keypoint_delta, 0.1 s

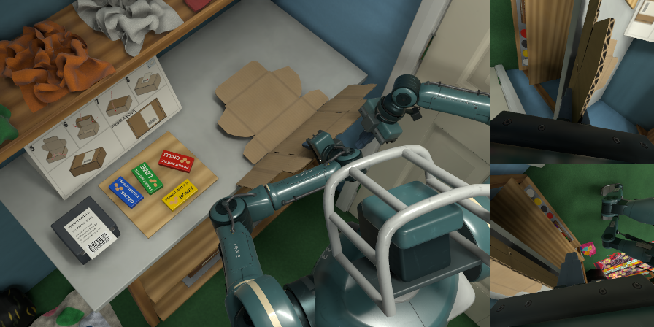R 338 1239 727, -32 94 -14, 41 1 -91, 0. L 203 1257 726, -35 70 63, -50 -71 51, 3. Base. Camera 1360, 3 88 47, 100 -3 0

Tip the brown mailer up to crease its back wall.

R500500500498500505502500497 L504536491484461519475459528
